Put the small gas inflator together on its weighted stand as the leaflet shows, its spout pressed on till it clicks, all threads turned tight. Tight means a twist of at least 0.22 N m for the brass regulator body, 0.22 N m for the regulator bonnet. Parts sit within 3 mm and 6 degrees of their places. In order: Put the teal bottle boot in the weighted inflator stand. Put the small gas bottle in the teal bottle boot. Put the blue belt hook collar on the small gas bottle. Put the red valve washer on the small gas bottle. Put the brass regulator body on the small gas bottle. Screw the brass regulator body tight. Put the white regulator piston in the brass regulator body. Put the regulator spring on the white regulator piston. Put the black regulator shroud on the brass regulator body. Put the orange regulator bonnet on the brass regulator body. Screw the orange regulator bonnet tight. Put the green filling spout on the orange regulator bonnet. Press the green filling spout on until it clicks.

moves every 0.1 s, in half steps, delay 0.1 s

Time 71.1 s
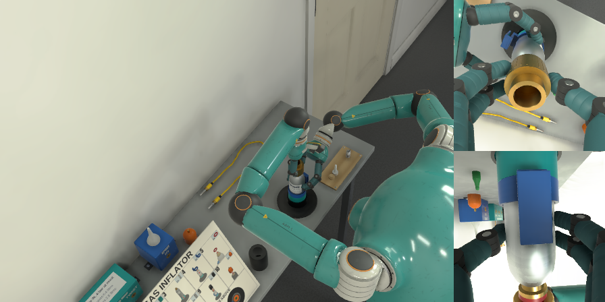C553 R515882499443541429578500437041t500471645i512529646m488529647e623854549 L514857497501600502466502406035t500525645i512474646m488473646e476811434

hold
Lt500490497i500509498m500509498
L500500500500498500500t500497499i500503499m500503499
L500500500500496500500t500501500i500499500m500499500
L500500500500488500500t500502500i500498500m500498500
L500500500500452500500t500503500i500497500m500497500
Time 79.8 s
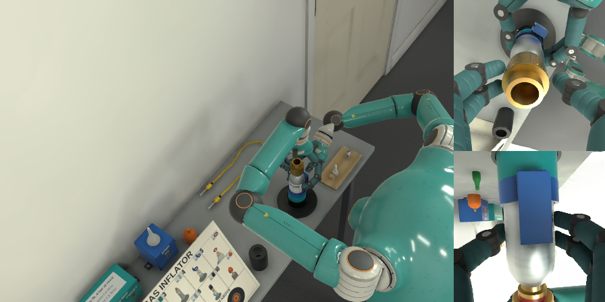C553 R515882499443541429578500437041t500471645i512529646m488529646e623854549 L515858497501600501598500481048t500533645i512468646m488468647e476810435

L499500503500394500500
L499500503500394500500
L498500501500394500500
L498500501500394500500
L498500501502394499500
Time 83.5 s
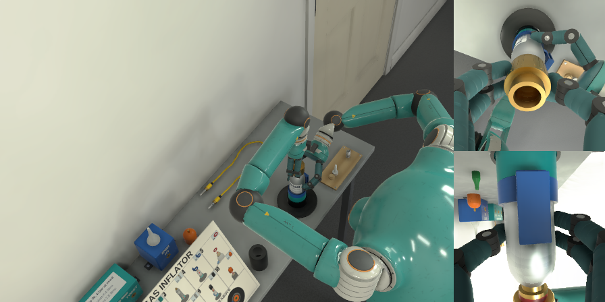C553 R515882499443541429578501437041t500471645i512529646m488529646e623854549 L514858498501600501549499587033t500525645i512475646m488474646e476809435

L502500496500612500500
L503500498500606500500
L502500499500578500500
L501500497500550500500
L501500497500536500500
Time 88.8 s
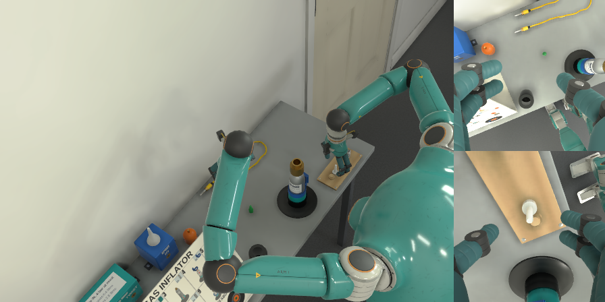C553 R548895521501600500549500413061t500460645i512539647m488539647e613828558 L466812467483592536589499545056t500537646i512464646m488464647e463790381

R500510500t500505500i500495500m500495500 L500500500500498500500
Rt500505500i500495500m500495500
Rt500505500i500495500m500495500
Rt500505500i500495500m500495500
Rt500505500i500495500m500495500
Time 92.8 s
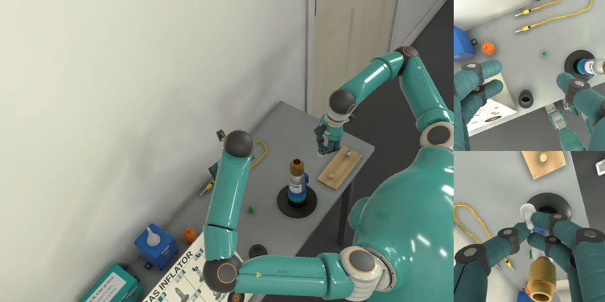C553 R533850512478597508547517413000t500492645i512510647m488505645e600809557 L466812467483592536589499546056t500537646i512464646m488464647e463789380

R442412463499500503500e419452475
R428428455494500487500e401440462
R416456448488500470500e385438444
R411482447485500460500e384444431
R423496456486498462500e407456433
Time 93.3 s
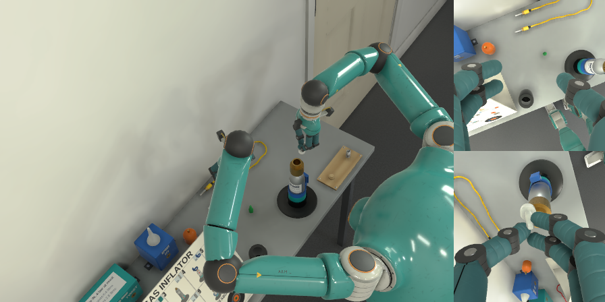C553 R514835499496600501549503413000t500492645i512510647m488505645e573794545 L466812467483592536589499546056t500537646i512464646m488464647e463789380

R445498468489500471500e432470443
R472498485494500487500e468486471
R492502495498500497500e489496490
hold
hold
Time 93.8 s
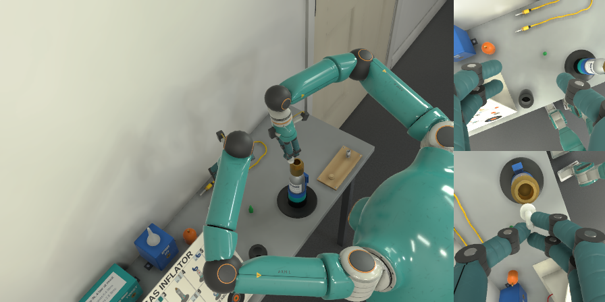C553 R507834495510599496549491413000t500492645i512510647m488505645e564790537 L466812467483592536589499546056t500537646i512464646m488464647e463789380

R518508510500500504500
R532512518500500507500
R528518515500502507500
R514520508
R503514501500500500500
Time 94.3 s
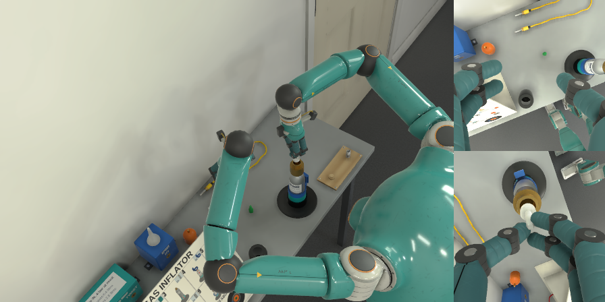C553 R512838498505600496548494413000t500492645i512510647m488505645e570792543 L466812467483592536589499546056t500537646i512464646m488464647e463789380

R500506500
hold
hold
R500500500
hold
R499502498
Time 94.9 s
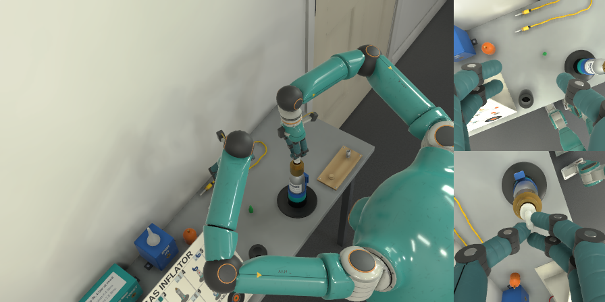C553 R512839498505600496549494413000t500492645i512510647m488505645e570793543 L466812467483592536589499546056t500537646i512464646m488464647e463789380

R500506500
R500510500
R500512500
R500512500
R500512500
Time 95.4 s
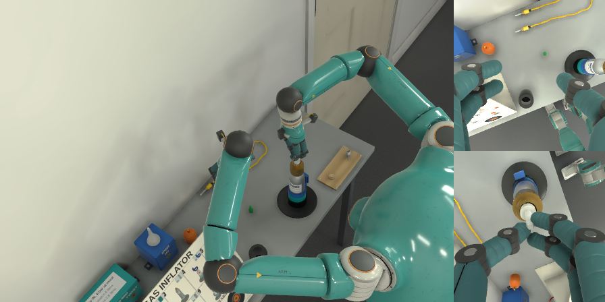C553 R512841498505600496549494413000t500492645i512510647m488505645e570794543 L466812467483592536589499546056t500537646i512464646m488464647e463789380

R500512500
R500512500
R500510500
R500510500
R500512500
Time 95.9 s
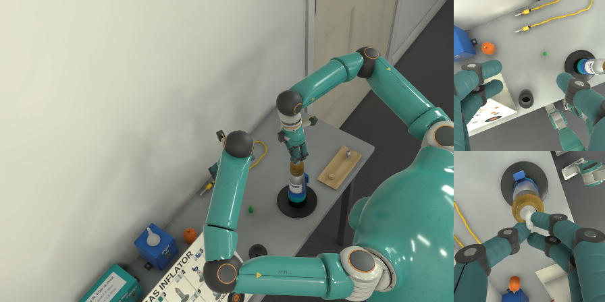C553 R512844498505600496549494413000t500492645i512510647m488505645e570795544 L466812467483592536589499546056t500537646i512464646m488464647e463789380

R500512500
R500512500
R500512500
R500512500
R500508500
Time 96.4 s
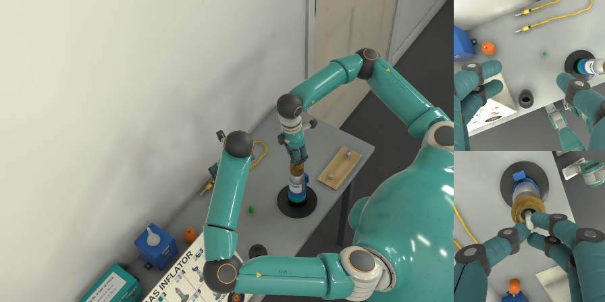C553 R512847498505600496549494413000t500492645i512510647m488505645e570797544 L466812467483592536589499546056t500537646i512464646m488464647e463789380

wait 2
Rt500503499i500495498
Rt500501500i500499500
Rt500499500i500501500m500501500
R500498500t500498500i500502500m500503500
R498484501t500496500i500503500m500504500
R499468503t500494500i500504500m500505501
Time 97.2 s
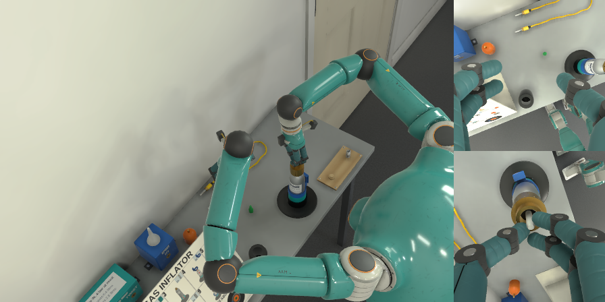C553 R512847498506600496549494413001t500491646i512512647m488506645e570797544 L466812467483592536589499546056t500537646i512464646m488464647e463789380

R509462511502498503500t500487500i500512499m500514501
R522468520505496509500t500484500i500514499m500518501
R541470531509496515500m500515501
R555470544513494520500
R574470558516490526500
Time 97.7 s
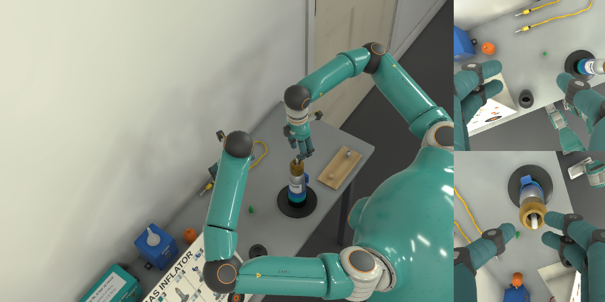C553 R518838503497600501551502414034t500474646i512526646m488524646e582791549 L466812467483592536589499546056t500537646i512464646m488464647e463789380

R586478567517488527500m500502500
R588502570515486521500
R584532568512486512500
R570562560506486501500e616520508
R558584551499488491500e587518500
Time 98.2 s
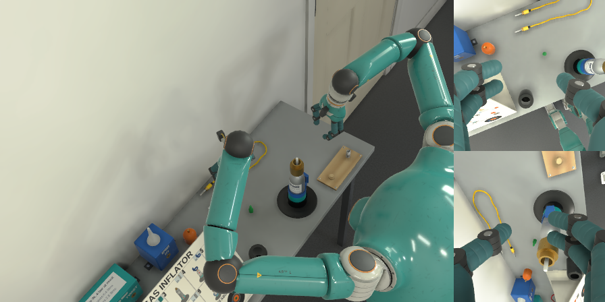C553 R538838519478597512558523422037t500473646i512527646m488526646e611792556 L466812467483592536589499546056t500537646i512464646m488464647e463789380

R551598544496488486500e561524500
R546600540495488484500
R546604540494488483500
R544600541494488483500
R543600539493490485500
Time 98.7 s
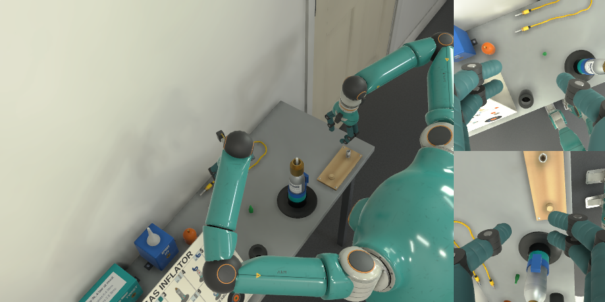C553 R553866533490599506570511429037t500473646i512527646m488527646e630801556 L466812467483592536589499546056t500537646i512464646m488464647e463790380

R541594536494490487500
R532576529495490489500
R523554521496494490500
R512530512
hold
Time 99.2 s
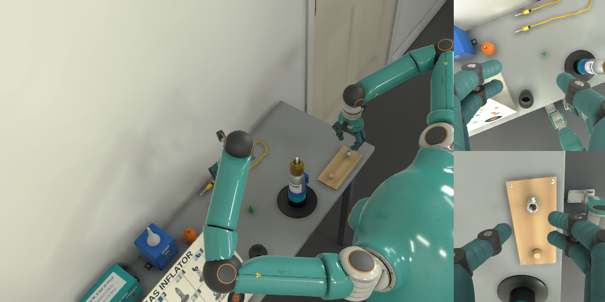C553 R562887540500600500576500434037t500473646i512527646m488527646e633806556 L466812467483592536589499546056t500537646i512464646m488464647e463790380

hold
R500498500500498500500
hold
R500500500500500500500
R500504500t500505500i500496500m500496500
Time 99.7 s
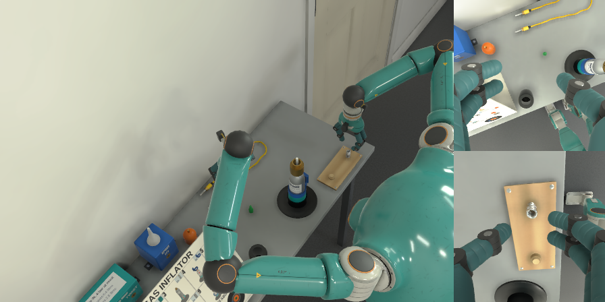C553 R562887541500600500576500435037t500473646i512527646m488527646e633806556 L466812467483592536589499546056t500537646i512464646m488464647e463790380

R500528500i500495500m500495500
R500552500t500505500
R501558497t500505500i500495500m500495500
R501550497t500505500i500495500m500495500
R500528500t500505500i500495500
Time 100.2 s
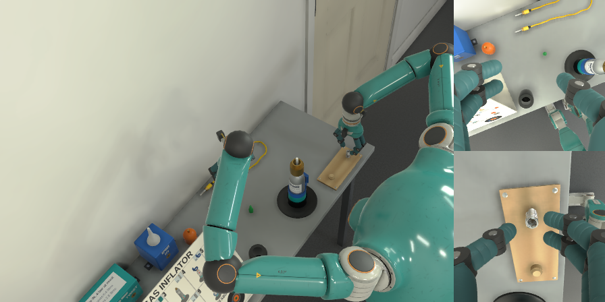C553 R563897540500600500576500435025t500479646i512521646m488521646e630812557 L466812467483592536589499546056t500537646i512464646m488464647e463790380

R500510500t500505500i500495500m500495500e500498500
Rt500505500i500495500m500495500e497492499
Rt500505500i500495500m500495500
Rt500505500i500495500m500495500
Rt500505500i500495500m500495500
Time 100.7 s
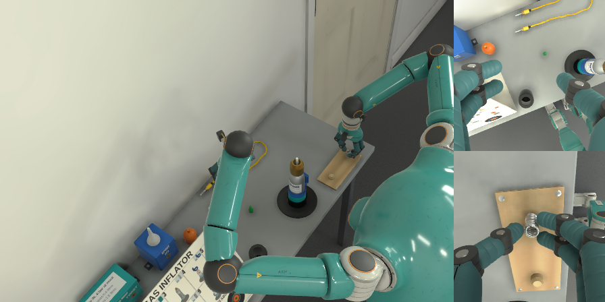C553 R563900540500600500576500435011t500486646i512515647m488515646e630812557 L466813467483592536589499546056t500537646i512464646m488464647e463789380

Rt500501500i500498500m500495500
Ri500500499m500495500
Rt500500499i500500499m500494499
Rm500494499
Rt500505499i500498500m500498499
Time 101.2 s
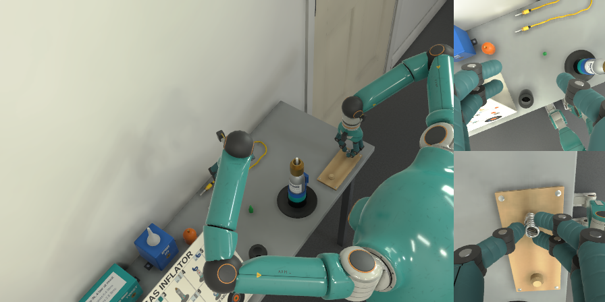C553 R563900540500600500576500435007t500487646i512513646m488509647e630812557 L466812467483592536589499546056t500537646i512464646m488464647e463789380

Rt500508497i500495499m500496498
R500496500
R500478500m500494497
R500460500t500504498m500496498
R498450497501502502500t500504499
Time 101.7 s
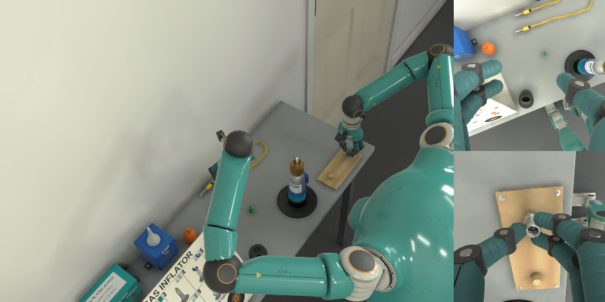C553 R563898540500600500576500435005t500489646i512513647m488509647e630811557 L466812467483592536589499546056t500537646i512464646m488464647e463789380

R494448494m500497499
R489446490500502504500
R483440484501502506500
R474422476504504510500
R467406469506504510500
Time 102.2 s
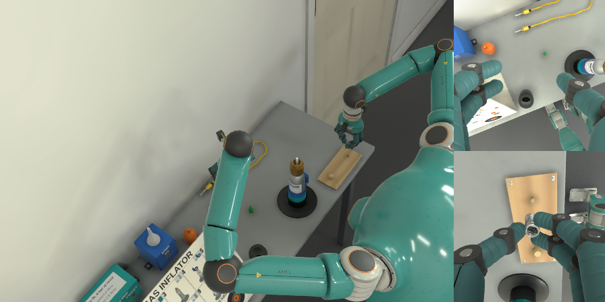C553 R560881538496600502574504433005t500488646i512512647m488509647e632803556 L466812467483592536589499546056t500537646i512464646m488464647e463789380

R461396463506504513500
R458396462506506513500t500506498e475468501
R458396462506506513500e468466501
R458394462506506513500t500507497i500495498m500496498e458468500
R457394461506506513500t500505498m500496499e453468501
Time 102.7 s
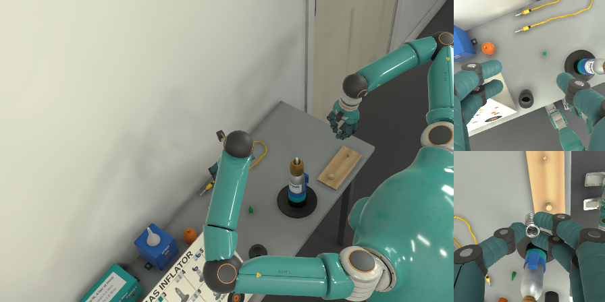C553 R548852528484598508570517431005t500488646i512512647m488509647e624795556 L466812467483592536589499546056t500537646i512464646m488464647e463789380

R456398459504506514500t500506498
R444406452501506509500t500505498
R435426444497506499500i500496498
R420458435492506491500m500497498
R411492428487506482500e362486468
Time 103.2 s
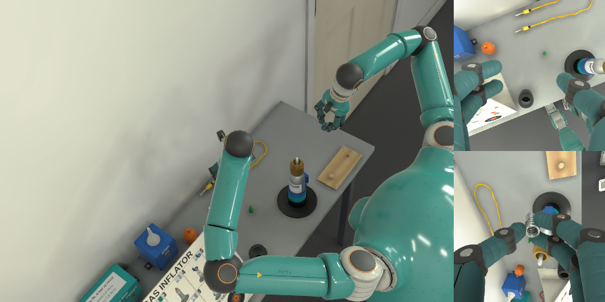C553 R533828515479597511564522427005t500488646i512512646m488509647e600788553 L466812467483592536589499546056t500537646i512464646m488464647e463789380

R408514427484504474500
R414524433483504473500
R430524444486504478500t500504498m500497499
R452520461491502485500t500505498
R476510480494502494500
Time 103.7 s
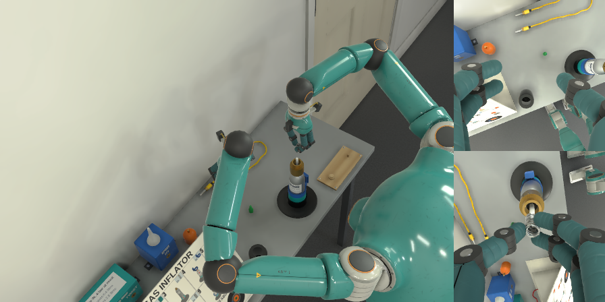C553 R512833497501600498563498423005t500488646i512512646m488509646e570789542 L466812467483592536589499546056t500537646i512464646m488464647e463789380

hold
R500500500500500500500
hold
hold
R510506508503500501500
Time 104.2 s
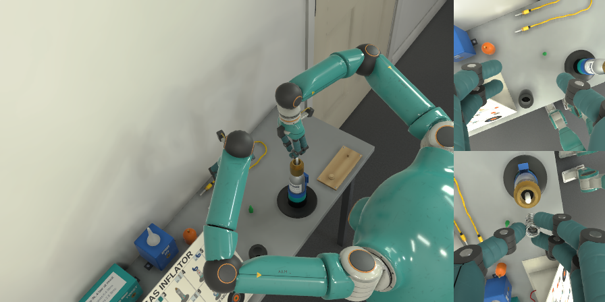C553 R510833496503600496563495422005t500488646i512512646m488509647e568790541 L466812467483592536589499546056t500537646i512464646m488464647e463789380

R518512517507500500500
R517516516507500500500
R509516506
R501510502
hold
